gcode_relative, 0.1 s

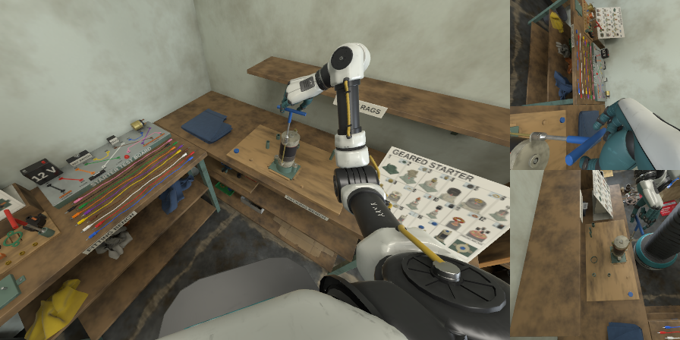R 573 -300 392, 51 -5 -86, 10 99 1, 28, tips 15 17 124, 15 77 125, 7 44 74, -10 40 66, -21 39 60. Base. Head -15 50. Camera 68 -25 724, 62 -17 -77, -27 -96 0

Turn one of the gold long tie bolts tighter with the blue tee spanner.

G91 G1 X0.2 Y-0.4 Z0.4 A0.1 B0.6 C-4.4 S27.7
